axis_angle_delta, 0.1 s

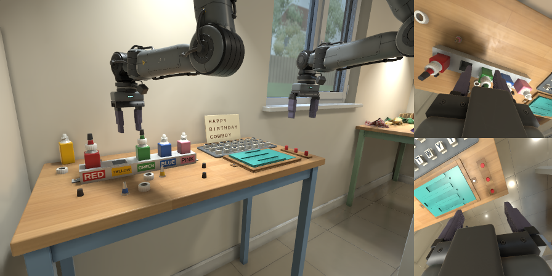R 219 -250 180, 0 0 -100, 0 -100 0, 94. L 291 411 138, 0 -1 -100, 39 -92 1, 50. Base. Camera -459 378 269, 93 -31 -22, -31 -95 2

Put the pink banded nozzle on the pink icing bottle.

right position: 0.0 0.0 0.0
left position: 0.3 5.5 -2.7; rotation: 0.23 0.03 0.97 2.5
base: 0.0 0.0 0.0
